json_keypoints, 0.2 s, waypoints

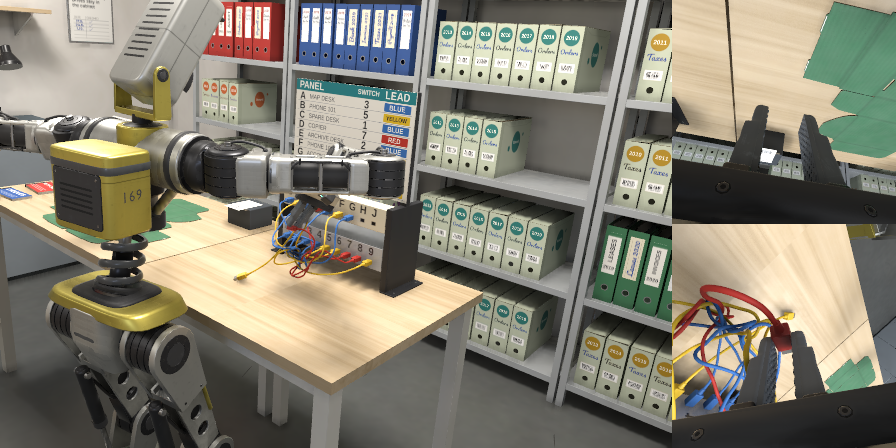R 371 -169 204, -17 49 -85, -79 45 42, 15. L 379 379 185, 49 -9 -87, 18 98 0, 29. Base. Camera -805 -940 647, 84 46 -30, 50 -86 7
{"right": {"points": [392.3, -227.7, 306.6, 385.2, -176.3, 197.0, 357.7, -160.7, 211.6]}, "left": {"points": [320.5, 389.3, 289.3, 383.7, 402.9, 185.3, 375.0, 354.7, 185.2]}, "base": [0.0, 0.0, 0.000]}

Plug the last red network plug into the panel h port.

{"right": {"points": [386.7, -246.2, 314.6, 406.0, -195.8, 206.9, 393.0, -181.4, 213.3]}, "left": {"points": [320.5, 389.2, 289.3, 383.7, 402.9, 185.3, 375.0, 354.7, 185.2]}}
